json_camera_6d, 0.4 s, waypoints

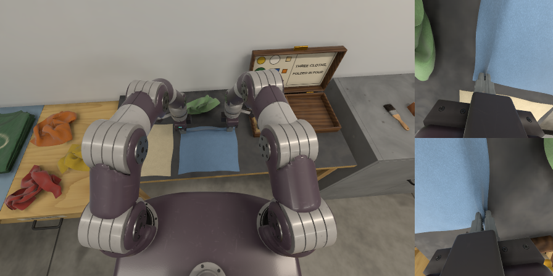R 107 -49 958, 1 48 88, -6 -87 48, 10. L -118 -35 952, 0 48 87, 6 87 -48, 2. Base. Head 0 60. Camera 831, 0 -49 -87
{"right": {"position": [0.107, -0.049, 0.958], "rotation": [-0.998, 0.052, -0.023, -0.057, -0.874, 0.482], "gripper": 0.010}, "left": {"position": [-0.118, -0.035, 0.952], "rotation": [0.998, -0.053, 0.026, 0.059, 0.873, -0.484], "gripper": 0.002}, "base": [0.000, 0.000, 0.000], "head": [-0.001, 1.051]}

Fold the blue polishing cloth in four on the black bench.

{"right": {"position": [0.106, -0.046, 0.926], "rotation": [-0.998, 0.053, -0.022, -0.057, -0.886, 0.461], "gripper": 0.007}, "left": {"position": [-0.118, -0.034, 0.919], "rotation": [0.998, -0.059, 0.016, 0.060, 0.889, -0.455], "gripper": 0.000}, "base": [0.000, 0.000, 0.000], "head": [-0.001, 1.051]}
